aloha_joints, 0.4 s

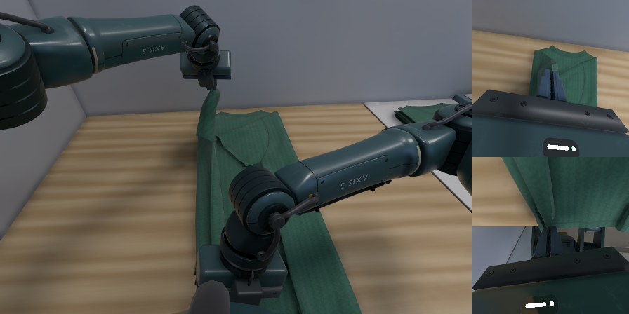R joints 83 25 -96 130 -85 69 98, 208 -1 57, -32 24 -92, 3 -96 -26, 4. L joints 104 1 -110 49 -94 56 48, 709 5 188, 62 -7 -78, -11 -99 0, 4. Torso joints 347. Base. Head -5 42. Camera 113 -7 462, 74 -7 -67, -9 -100 0
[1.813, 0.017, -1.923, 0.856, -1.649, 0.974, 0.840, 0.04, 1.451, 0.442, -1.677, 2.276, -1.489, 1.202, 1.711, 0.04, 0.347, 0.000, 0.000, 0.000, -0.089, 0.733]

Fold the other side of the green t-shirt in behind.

[1.762, -0.019, -1.921, 0.837, -1.672, 0.896, 0.789, 0.00, 1.383, 0.598, -1.717, 2.330, -1.553, 1.139, 1.592, 0.00, 0.347, 0.000, 0.000, 0.000, -0.089, 0.733]
